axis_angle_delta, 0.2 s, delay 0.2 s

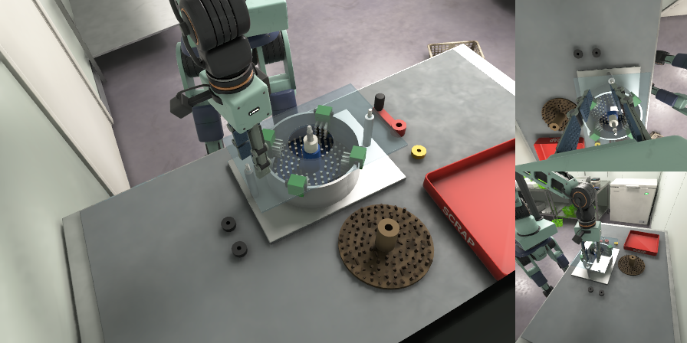R 569 35 1027, -1 1 -100, -88 -48 0, 44. Base. Camera 1020 76 1578, -60 -5 -80, 11 98 -14

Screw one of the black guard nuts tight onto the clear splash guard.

position: 6.3 -4.2 -3.3; rotation: -0.08 -0.13 0.99 4.7
base: 0.0 0.0 0.0
